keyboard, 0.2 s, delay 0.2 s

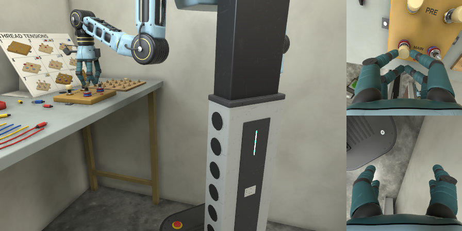R 356 548 1037, -8 98 20, 1 -20 98, 112, tips 19 -66 131, 19 66 131, -19 66 131, -19 -66 131. L -321 156 900, 0 100 -1, 12 1 99, 19, tips 19 17 130, 19 -18 130, -19 -6 127, -19 7 127. Base. Camera 1076, 0 31 95, 100 1 0

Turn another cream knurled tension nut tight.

L> a7 f1 s5 e25 x15
